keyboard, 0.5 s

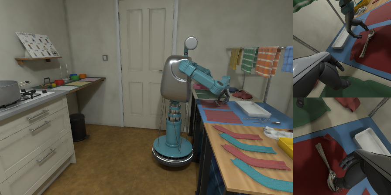R 741 490 1506, -49 87 -3, 86 49 11, 38, tips 15 21 124, 21 73 126, 4 74 126. L 754 448 1750, 0 100 0, -76 0 65, 18, tips 15 -24 124, 15 -70 126, 7 -43 74. Base. Camera 1322, 0 29 96, 100 0 0

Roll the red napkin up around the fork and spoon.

R> d11 r16 s14 k1 e1 l13
